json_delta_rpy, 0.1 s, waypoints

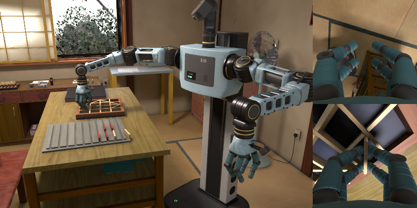R 456 -610 49, 0 2 -100, 95 32 0, 0, tips 19 -6 130, 19 9 130, -19 9 130, -19 -7 129. L 425 482 89, 0 5 -100, 99 -14 0, 24, tips 19 20 131, 19 -20 131, -19 -20 130, -19 21 131. Base. Camera 1133 915 587, -60 -74 -31, -77 63 0

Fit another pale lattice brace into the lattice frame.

{"right": {"position": {"x": -1.1, "y": 1.2, "z": -5.6}, "rotation": {"roll": -0.9, "pitch": -0.5, "yaw": 0.0}, "thumb": {"thumb_x": 0.0, "thumb_y": 26.5, "thumb_z": -18.5}, "index": {"index_x": 0.0, "index_y": -41.0, "index_z": -35.0}, "middle": {"middle_x": 0.0, "middle_y": -40.0, "middle_z": -33.5}, "ring": {"ring_x": 0.0, "ring_y": 35.9, "ring_z": -29.6}}, "left": {"position": {"x": -0.3, "y": -0.2, "z": 0.2}, "rotation": {"roll": -0.2, "pitch": -0.1, "yaw": 0.0}, "thumb": {"thumb_x": 0.0, "thumb_y": 0.2, "thumb_z": -0.4}, "index": {"index_x": 0.0, "index_y": -1.0, "index_z": 0.0}, "middle": {"middle_x": 0.0, "middle_y": -0.1, "middle_z": 0.0}, "ring": {"ring_x": 0.0, "ring_y": 0.1, "ring_z": 0.0}}}
